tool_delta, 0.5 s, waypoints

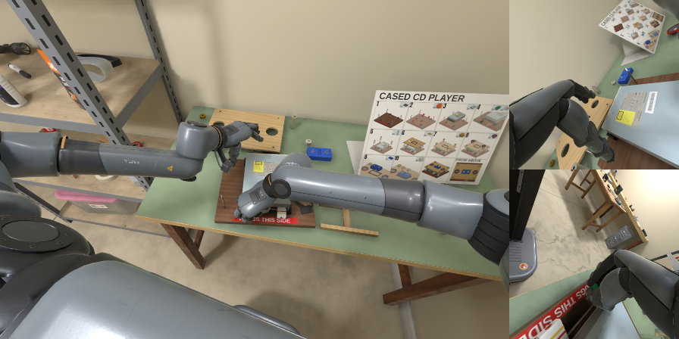R -7 618 295, -6 98 19, -92 2 -39, 8, tips 19 35 121, 24 55 123, 6 64 124, -13 38 59. L -28 527 473, 14 96 25, -66 27 -70, 96, tips 17 13 122, 29 -105 124, 6 -107 125, -13 -40 67. Base. Camera 1493, 0 80 60, 100 0 0

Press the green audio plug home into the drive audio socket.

R499499500500499500492t500503499i500498500m500498499r500500500 L501488501471503471500t500500500i500499500m500500500r500500500 B500500500
